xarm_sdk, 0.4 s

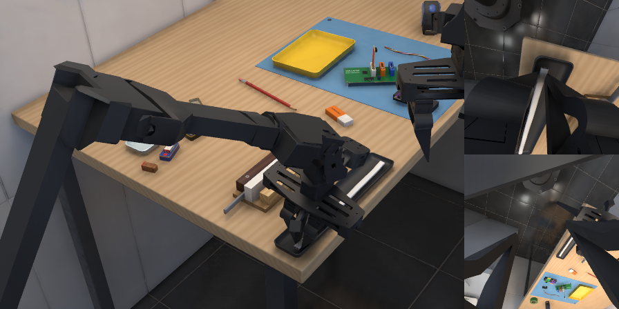R 279 -55 243, -2 2 -100, 0 100 2, 66. L 365 122 17, 12 12 -99, 62 76 17, 9. Camera -329 148 711, 79 8 -60, 4 -100 -8
right.set_servo_cartesian([279.2, -55.2, 243.0, 178.9, -1.1, -179.8])
right.set_gripper_position(850)
left.set_servo_cartesian([365.4, 122.4, 17.1, 170.3, 0.6, 140.8])
left.set_gripper_position(112)

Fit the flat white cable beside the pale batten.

right.set_servo_cartesian([279.2, -55.2, 243.1, 178.9, -1.2, -179.9])
left.set_servo_cartesian([369.6, 131.7, 44.8, 180.3, 2.7, 139.8])
left.set_gripper_position(51)
